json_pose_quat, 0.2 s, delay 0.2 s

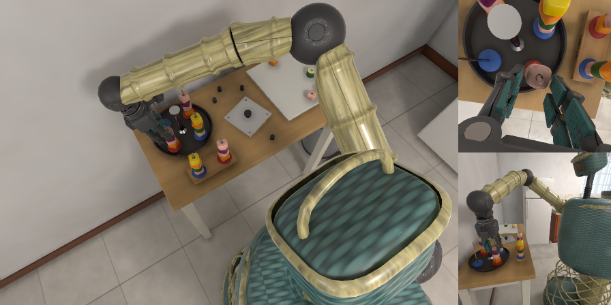R 554 321 131, 5 -22 -98, -97 -24 1, 40. Base. Camera 50 148 905, 44 -3 -90, -19 -98 -6
{"arm": {"position": [0.554, 0.321, 0.131], "rotation": [0.071, 0.782, -0.613, 0.086], "gripper": 0.040}, "base": [0.000, 0.000, 0.000]}

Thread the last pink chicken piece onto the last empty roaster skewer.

{"arm": {"position": [0.557, 0.302, 0.192], "rotation": [0.070, 0.785, -0.610, 0.087]}}
